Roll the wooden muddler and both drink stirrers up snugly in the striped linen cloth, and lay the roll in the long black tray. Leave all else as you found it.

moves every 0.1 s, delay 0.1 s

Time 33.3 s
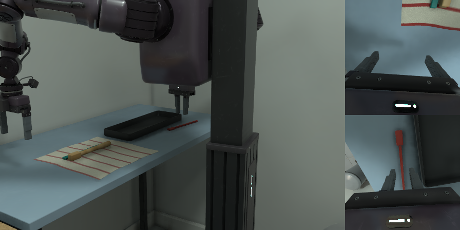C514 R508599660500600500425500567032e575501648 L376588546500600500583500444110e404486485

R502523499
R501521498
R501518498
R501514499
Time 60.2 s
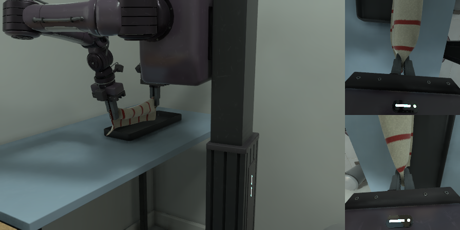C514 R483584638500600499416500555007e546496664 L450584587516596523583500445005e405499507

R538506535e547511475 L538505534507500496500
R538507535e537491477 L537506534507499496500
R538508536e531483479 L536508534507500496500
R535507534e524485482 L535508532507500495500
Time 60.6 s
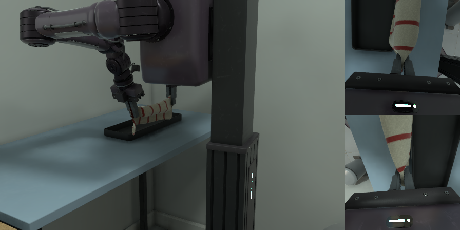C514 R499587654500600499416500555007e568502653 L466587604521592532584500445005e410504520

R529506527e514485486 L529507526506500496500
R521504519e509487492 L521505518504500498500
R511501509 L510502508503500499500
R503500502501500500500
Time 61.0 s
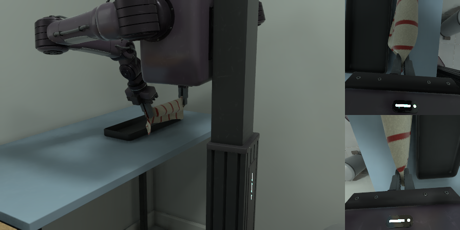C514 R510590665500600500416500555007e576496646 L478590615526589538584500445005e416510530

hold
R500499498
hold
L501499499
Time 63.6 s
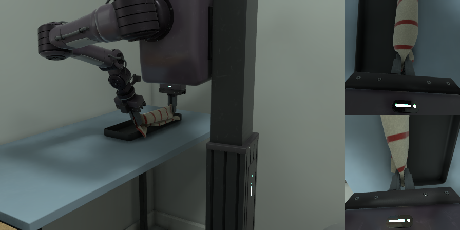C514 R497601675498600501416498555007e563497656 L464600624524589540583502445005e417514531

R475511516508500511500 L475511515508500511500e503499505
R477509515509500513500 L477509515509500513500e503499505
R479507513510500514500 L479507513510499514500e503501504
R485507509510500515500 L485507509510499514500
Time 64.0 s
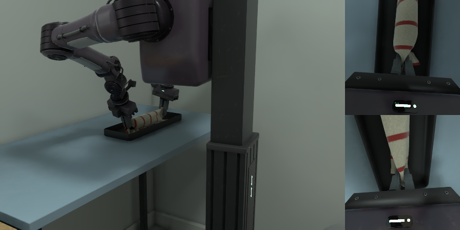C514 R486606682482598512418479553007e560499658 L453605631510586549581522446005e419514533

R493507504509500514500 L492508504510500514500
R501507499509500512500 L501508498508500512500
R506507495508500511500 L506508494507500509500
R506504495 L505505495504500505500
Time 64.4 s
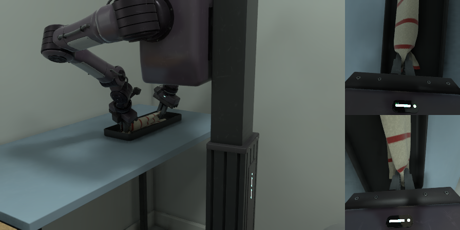C514 R483610683464590524424457549007e564497656 L450608633493580560575543451005e419516533

R504501497501500502500
hold
hold
R500500500500500500507 L499501500500500500509
R498500501500500500522 L497500501500500500523
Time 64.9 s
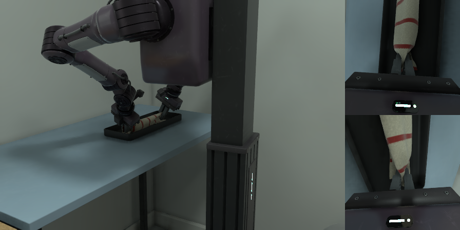C514 R484610683460588526426453548006e566496654 L451609632491578562574547452005e420517533

R497498502 L496499501
R497499501 L496498501
L498498501
hold
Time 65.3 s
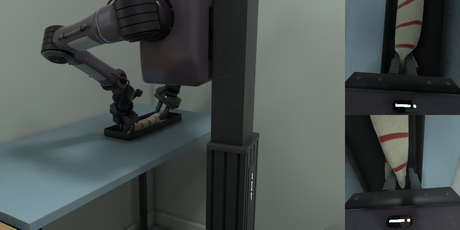C514 R482608684460588526426452548028e566496655 L449608633491578562574547452018e419516533

L501503498
R502500498 L501501497
R506490495 L502492490
R511479491e520496485 L503482482e490485492
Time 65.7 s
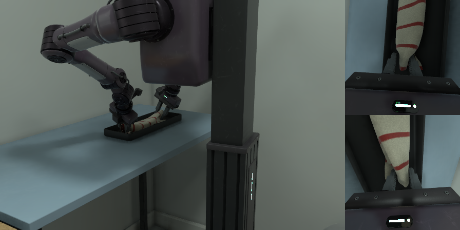C514 R483608684461588526426453548028e566496655 L449607633491578562574547452028e419516533

R514470489 L505474479e489483490
R516469488499500499531 L507473478499500500532
R519473487496500494500 L514475480496500495500
R523477487493500489500 L521477483492500489500
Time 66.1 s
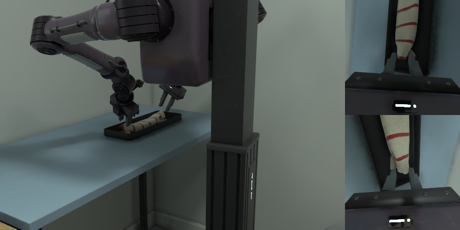C514 R489596680462589525425455549028e576493646 L452597624492579561575545451028e414510528

R527479487490500486500 L526478485490500486500e499492500
R529479485490500485500 L530478486490500485500
R530478484490500485500 L532478485490500485500
R529478484490500485500 L530478484490500485500
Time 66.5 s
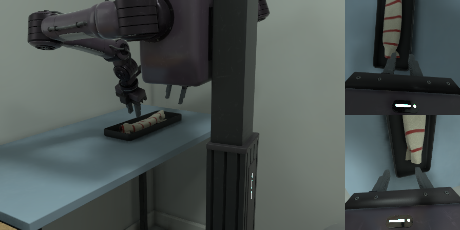C514 R501587674481597512418478553059e579491643 L464587618510586550582522447028e413507526

R525481486491500486500 L526480486491500487500
R519485489493500489500e492495508 L520485489493500490500
R511492494496500494500e494494505 L512491494496500494500
R504497497
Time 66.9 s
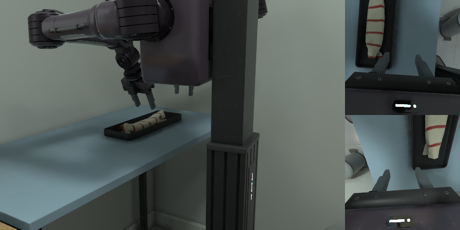C514 R511579669499600501416498554059e578489644 L474580613525588540584501445060e413506526

R501499498499500499500
hold
hold
hold
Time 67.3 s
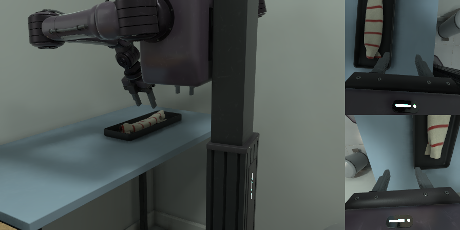C514 R511579669500600500416500555059e577488645 L475579613526588539584500446060e413506526

hold
R500499499
hold
hold
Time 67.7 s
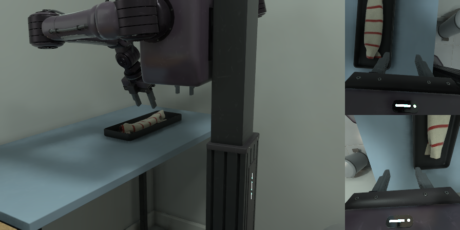C514 R511579669500600500416500554059e577488645 L474579613526588539584500445060e413506526

R500499498
hold
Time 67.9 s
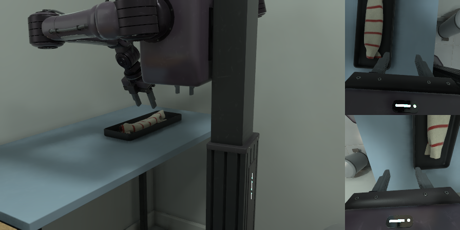C514 R511579669500600500416500555059e577488645 L474579613526588539584500445060e413506526

hold
hold
hold
hold
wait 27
done
